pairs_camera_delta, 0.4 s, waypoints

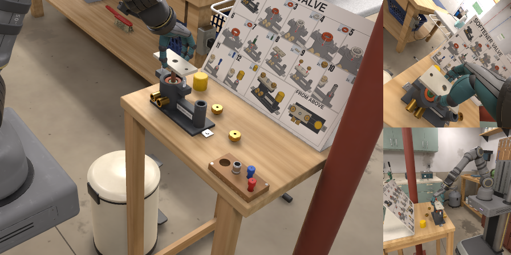R -39 -157 1031, -8 78 62, 77 -35 53, 43, tips 13 11 104, 20 67 105, 6 67 105. Base. Camera 644, 7 -78 -62

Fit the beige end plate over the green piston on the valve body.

position x=-3 y=+8 z=+4 rotation rx=-0.5 ry=+0.1 rz=-0.2 grip=-15 thumb thumb_x=+1 thumb_y=+13 thumb_z=-2 index index_x=-1 index_y=-6 index_z=+0 middle middle_x=+0 middle_y=-6 middle_z=-1 | base forward=+0 left=+0 turn_left=+0.0
